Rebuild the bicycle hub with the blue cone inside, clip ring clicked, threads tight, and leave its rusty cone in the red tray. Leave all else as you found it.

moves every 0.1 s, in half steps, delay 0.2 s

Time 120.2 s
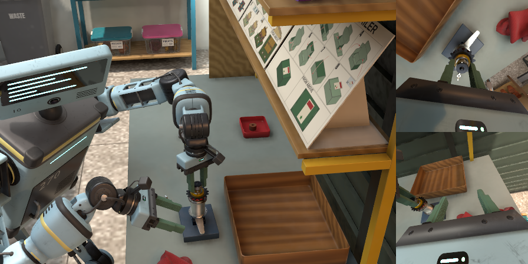C532 R486713479586550511513500401070e377719441 L495730532500600500433500426033e479681607

L500500500500384500500
L500500500500386500500
L500500500499384502500
L500500500499384502500e489478499
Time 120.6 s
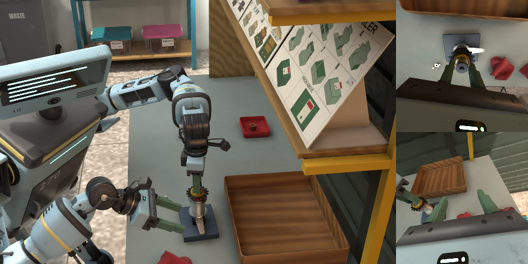C532 R485713479586550511513500401070e377719441 L495730532500600500512500401033e478677607

L500498500500388500500
L500498500500404500500
L500500500500424500500
L500502500500448500500
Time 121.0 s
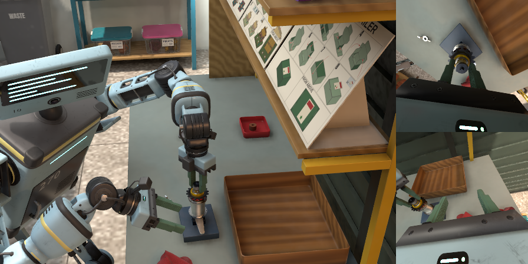C532 R486712479586550511513500401070e377719441 L495730532500600500582500442033e476673607

L500500500500468500482
L500500500500486500500
hold
L500500500
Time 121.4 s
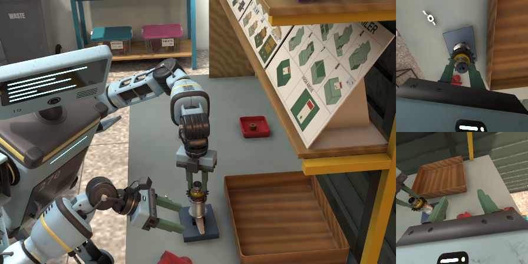C532 R486713479586550511513500401070e377719441 L495730532500600500596500473025e475672607

hold
hold
L500500500500546500500
L500500500500590500500
L500500500500608500500
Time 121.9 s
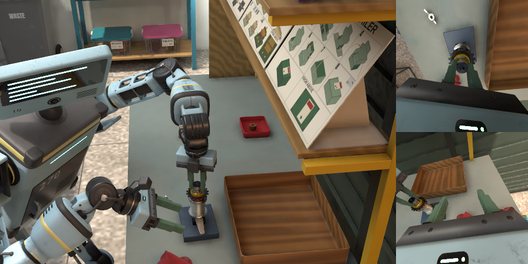C532 R486712479586550511513500401070e377719441 L495730532500600500592500462024e476673607

L500500500500610500500
L500500500501610498500
L500500500501610498500e504510500
L500500500501610498500
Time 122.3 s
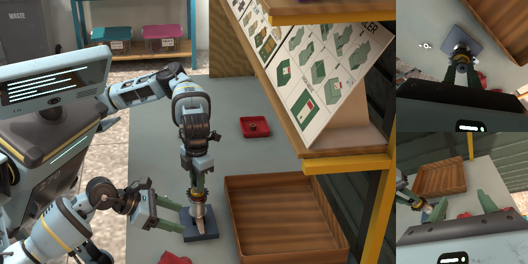C532 R486712479586550511513500401070e377719441 L495730532500600500536500407024e478677608

L500500500501610498500
L500500500501610498500
L500500500501612498500
L500500500501612498500
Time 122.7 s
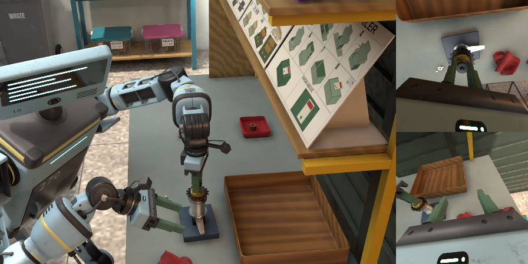C532 R486712479586550511513500401070e377719441 L495730532499600500456500410024e479680608

L500500500501610498500
L500500500501610498500e502506501
L500500500501610498500
L500500500501610498500
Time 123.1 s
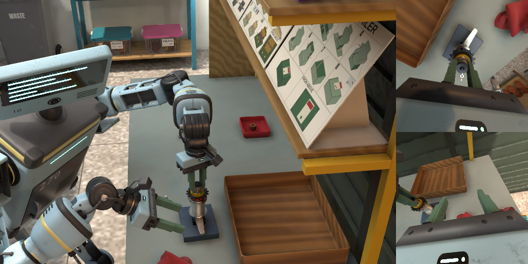C532 R486712479586550511513500401070e377719441 L495730532499600500404499471024e480683608

L500500500501608498500
L500500500501598498500
L500500500499586497500
L500500500499580497500
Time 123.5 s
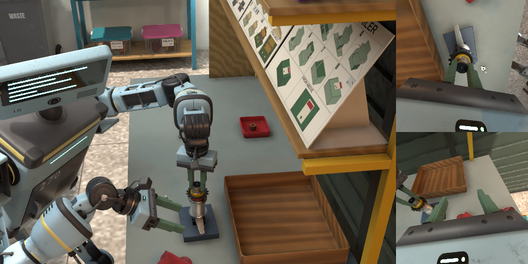C532 R486713479586551511513500401070e377719441 L495730532499600500411499547024e481686607

L500500500501578498500
L500500500501578498500e500502500
L500500500499580497500
L500500500499580497500
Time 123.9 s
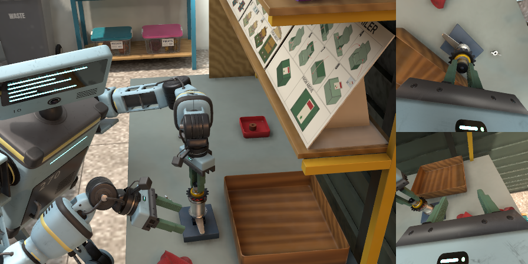C532 R486713479586550511513500401070e377719441 L495730532499600500452499588024e481687607

L500500500500576500500
L500500500500560500500
L500500500500486500500
hold
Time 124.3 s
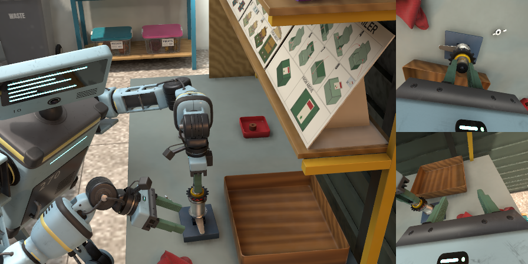C532 R486713479586550511513500401070e377719441 L495730532500600500500500600024e482688607

hold
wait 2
L500500500500496500514
hold
hold
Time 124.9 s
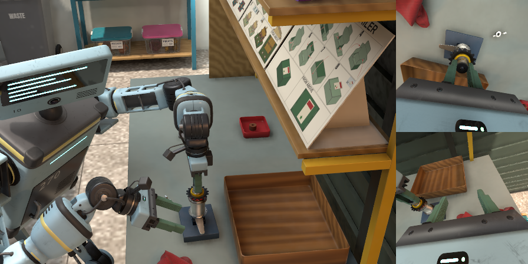C532 R486712479586550511513500401070e377719441 L495730532500600500486500599024e482688607

hold
hold
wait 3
L500486500
L500470500
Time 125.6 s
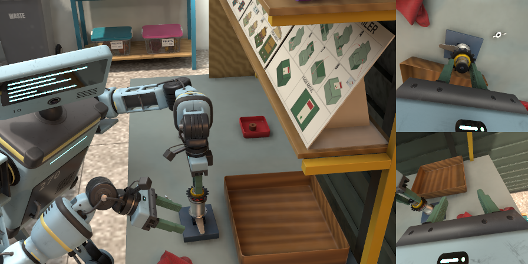C532 R486713479586550511513500401070e377719441 L495730532500600500485500599038e482688607

L497452501500498500500
L496442505500490500500
L485450517500464500500
L475466530498436499500e498466532
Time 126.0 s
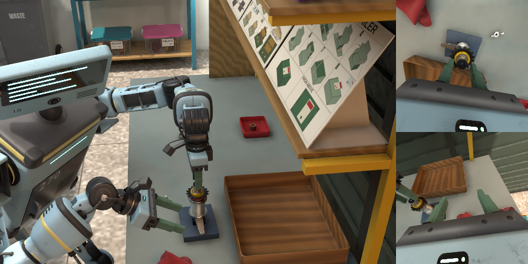C532 R486712479586550511513500401070e377719441 L495721533500600500482500598038e480684606

L466488539498416499500e496460554
L461504544499404502500e497466556
L460520545499402502500e501482554
L461528544499402502500e502490552
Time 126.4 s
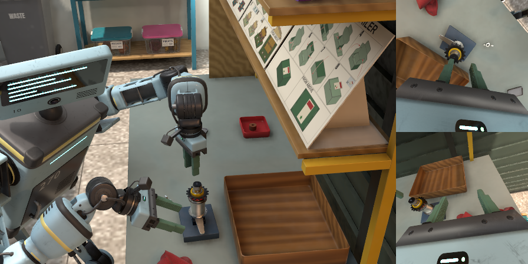C532 R486712479586550511513500401070e377719441 L489717539501600500438501579038e479677616

L461538544499400502500
L461548544499400502500
L460562545499402502500
L461576544499404502497e502508541
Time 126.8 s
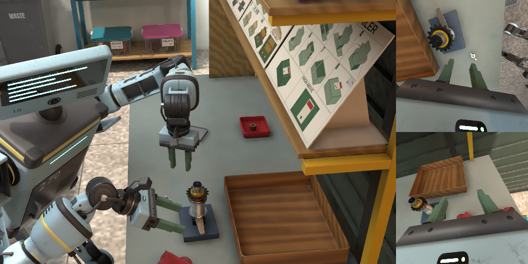C532 R486712479586550511513500401070e377719441 L479726550501600500400501507038e480676627

L467590537499414502497e505516531
L473596529499430502500e507522521
L482590520499452502500e509526509
L490574511500474500500
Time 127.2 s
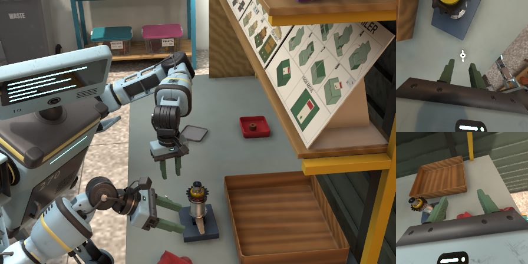C532 R485712479586550511513500401070e377719441 L473741557501600500412500452035e481679634

L497552505500490500500
L499532502500496500500
L500514500
hold
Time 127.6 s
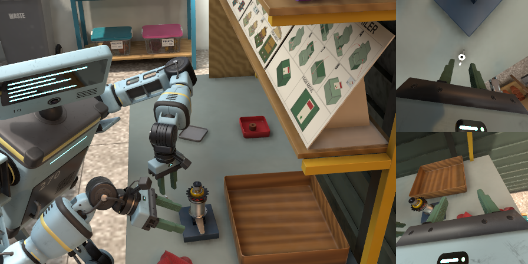C532 R486712479586550511513500401070e377719441 L471755559500600500422500437035e483683634

hold
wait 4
L501500498
hold
hold
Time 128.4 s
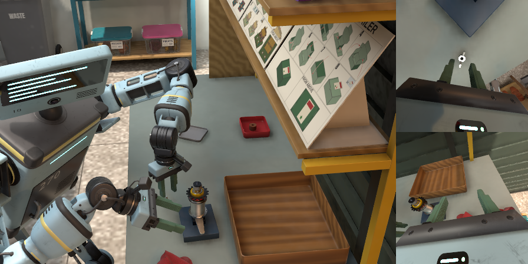C532 R486712479586550511513500401070e377719441 L471757559500600500422500437035e483684634

hold
L500514500
L500530500
L500542500
L500544500502502501500
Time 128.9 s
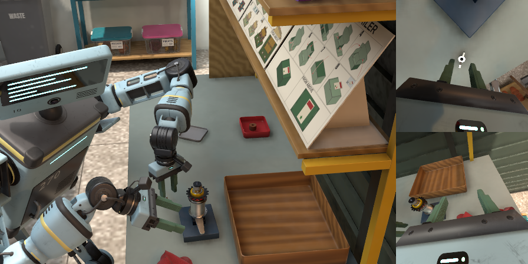C532 R485712479586550511513500401070e377719441 L471758559500600500422500437035e483685633

L500534500
L500520500500500500500
L500508500
hold
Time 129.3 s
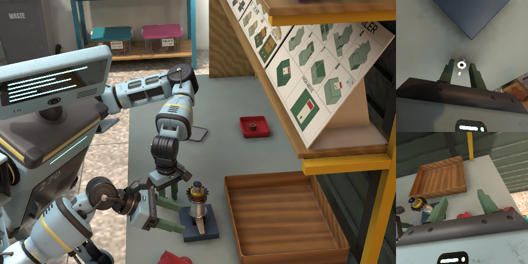C532 R486713479586551511513500401070e377719441 L471767559500600501422500438035e484689632

hold
L500500500500500500474
hold
hold
hold
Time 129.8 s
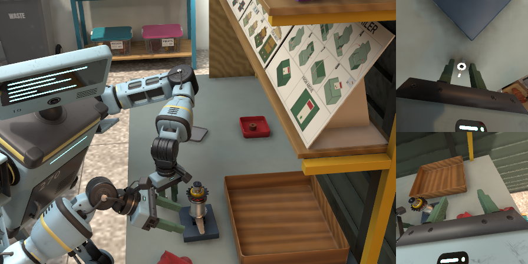C532 R486712479586550511513500401070e377719441 L471767559500600500422500438026e484689632

hold
hold
L500488500
L500472500e495478506
L501444498500502500500
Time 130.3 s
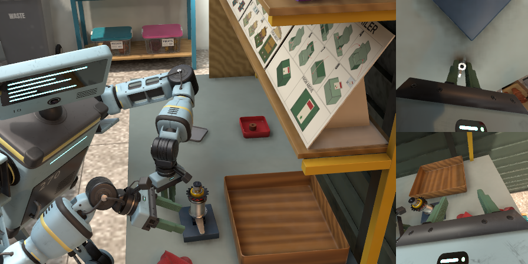C532 R486713479586550511513500401070e377719441 L471767559500600500422500438016e484689632

L504418495500506500500
L510400489500514500500
L515394483500524500500
L522396473500538500500e485460484
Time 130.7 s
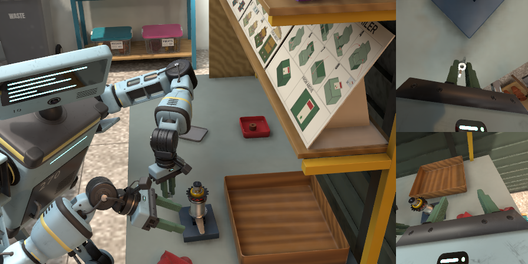C532 R486712479586550511513500401070e377719441 L472750558500600500419500442016e482681634

L531398464502548501500
L540406455503562499500
L548416447501574498500
L554432439500582500500
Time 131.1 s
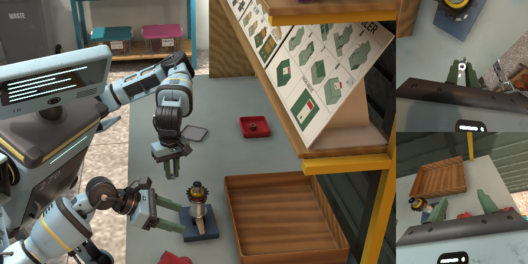C532 R485712479586550511513500401070e377719441 L478728551500600501404500473016e479675628

L555448436500586500500
L554472439499584497500
L548492446499576497500e490508438
L534512461501554498500
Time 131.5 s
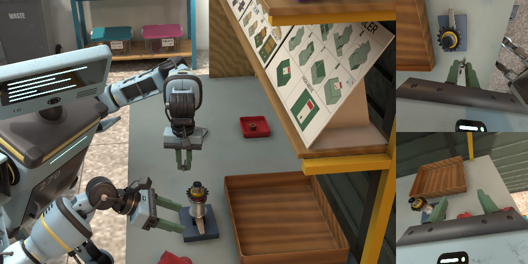C532 R486713479586551511513500401070e377719441 L488717539499600500404499527016e478675613

L520524476501532498500
L511528492498514499500
L505520498498504499500
L500510500
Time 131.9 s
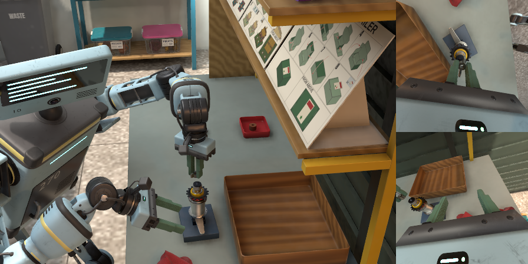C532 R486713479586550511513500401070e377719441 L495720532500600501419499558016e478678606

hold
hold
hold
hold
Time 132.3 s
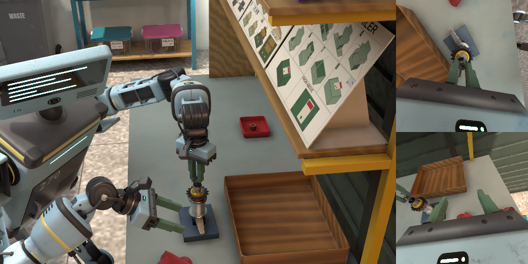C532 R486712479586550511513500401070e377719441 L495722532500600500419500559016e478679606

L502502501
L501506503
L499508502
L500508500
L501508498
L500508500
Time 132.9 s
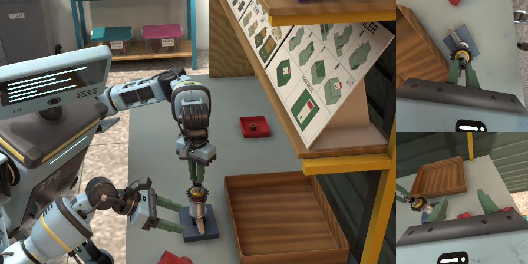C532 R486712479586550511513500401070e377719441 L495723532500600500419500559016e479679607

L500506500
hold
hold
L500504500500538500500
L500504500500576500500
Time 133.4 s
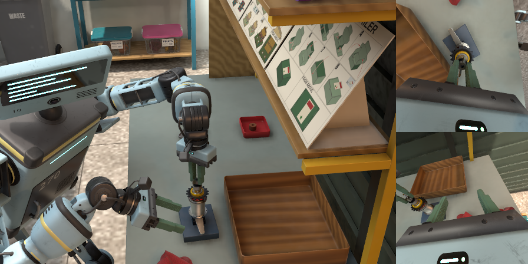C532 R485712479586550511513500401070e377719441 L495724532500600500419500559016e479680607

L500504500501592498500
L500504500501594498500
L500504500500594500500
L500504500502588501500
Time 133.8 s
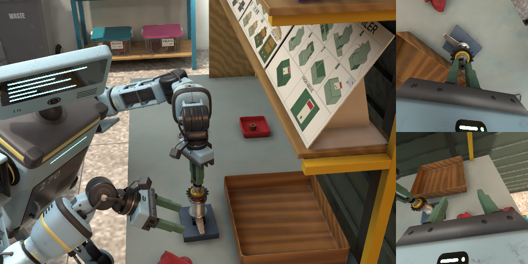C532 R485713479586550511513500401070e377719441 L495724532500600500459500591016e480682607

L501504498503562499500
L501504498500534500500
L501504498500520500500e498496504
L501504498500516500500
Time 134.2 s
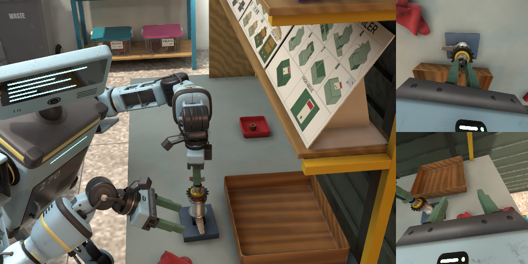C532 R485712480586550511513500401070e377719441 L495724532500600500511500599016e480684606

L501504498500516500500
L501504498500514500500
L501500498500510500500
L501496498
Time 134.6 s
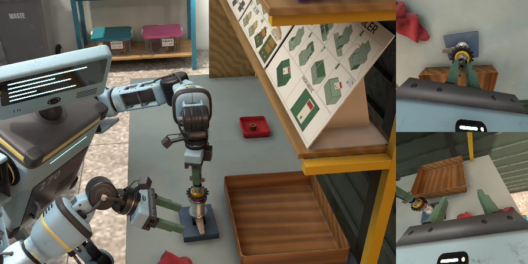C532 R485712480586550511513500401070e377719441 L495724532500600500523500597016e480683606

hold
L501494498
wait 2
L498498499500500500529
L498500499
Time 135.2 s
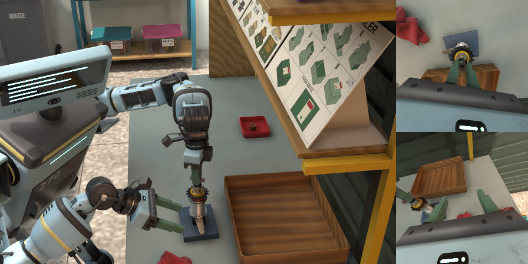C532 R486712479586550511513500401070e377719441 L495724532500600500526500597016e480683606

hold
L500502500
hold
hold
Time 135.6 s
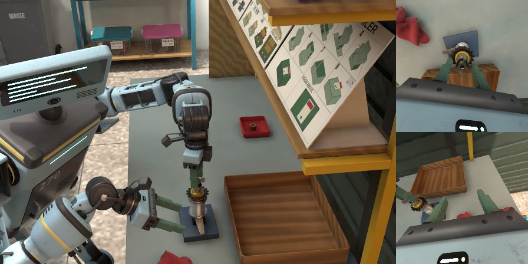C532 R486712479586550511513500401070e377719441 L495724532500600500526500597045e480683606

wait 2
L511500486
L524500469500498500500
L521500461500494500500
L512500461498488499500
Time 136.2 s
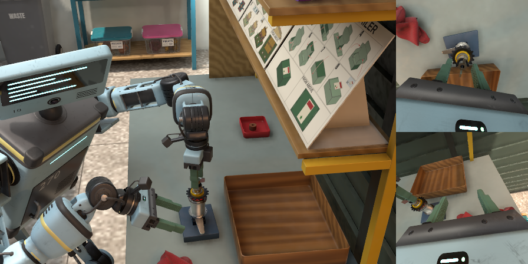C532 R486712480586550511513500401070e377719441 L497724530499600500525500597045e479684602

L499500466499486497500
L487500467499486497500
L476500477500486500500
L469500492500484500500
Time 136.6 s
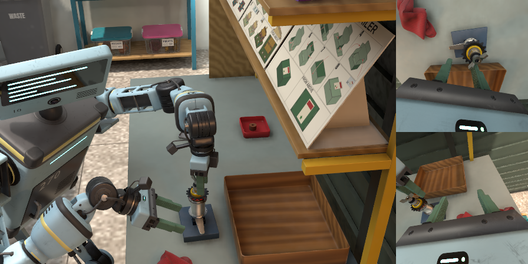C532 R486712480586551511513500401070e377719441 L498724522500600500516500599046e476684594

L468498502498484499500
L468498507497486501500
L474500516499486502500
L486500529502484501500
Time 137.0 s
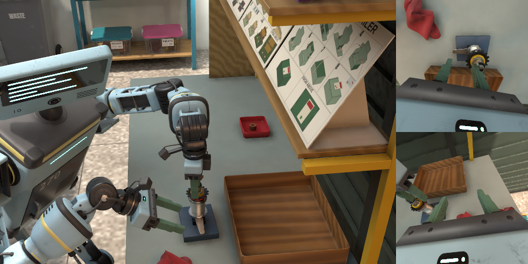C532 R486712479586550511513500401070e377719441 L491724521500600500505500600045e476683596

L501500536502484501500
L513500537500486500500
L525500526500486500500
L535500515500484500500
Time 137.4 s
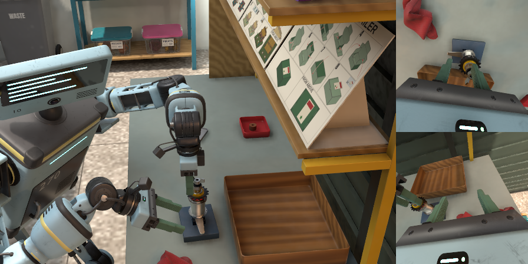C532 R486713479586550511513500401070e377719441 L490724527500600500495500600045e479683603

L541500507502484501500
L543502503500486500500
L536502491500486500500
L526500477500486500500
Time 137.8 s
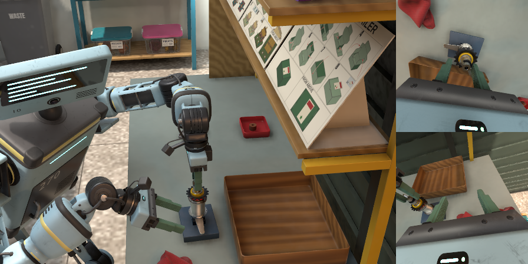C532 R485712479586550511513500401070e377719441 L497724529500600500484500599045e479683603

L512500466500486500500
L502500463498486499500
L488500470498486499500
L476500480500486500500
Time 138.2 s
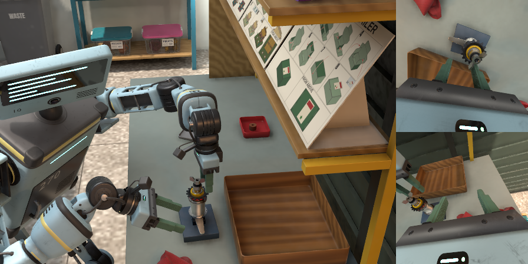C532 R486712480586550511513500401070e377719441 L502724525499600500473499596046e476684595

L468500487500486500500
L467500491500486500500
L469498505500486500500
L474500521500484500500e510490534
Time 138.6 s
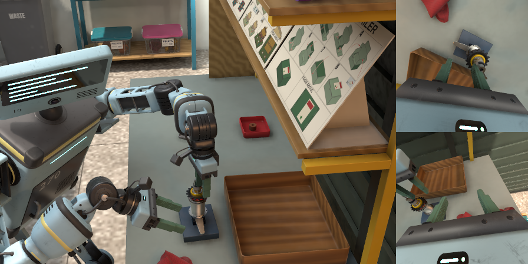C532 R486713479586551511513500401070e377719441 L497725521500600500464500593045e475683594

L486500533500484500500e512488544
L495500538500486500500
L510500534500486500500
L526500528499484502500
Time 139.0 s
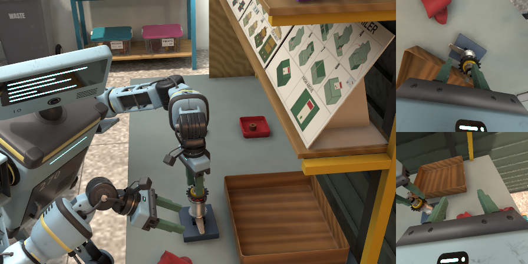C532 R486712479586550511513500401070e377719441 L493725525500600500454500589045e478681601

L533500523501484503500
L537500520502486501500
L536500504500486500500
L534500490500486500500
